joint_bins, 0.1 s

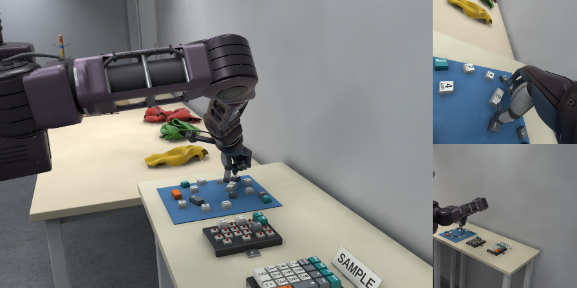R joints 98 23 -125 95 60 -29 57, 542 4 26, -1 0 -100, 78 62 0, 26, tips 13 13 91, 13 66 92, 5 37 63, -9 34 55, -18 33 50. Torso joints 667. Base. Camera -20 -859 428, 50 82 -29, 85 -53 -4

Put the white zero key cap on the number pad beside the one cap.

128 128 128 128 128 128 128 82 128 128 128 128 128 128 128 128 128 128 128 128 128 128 128 128 128 128 128
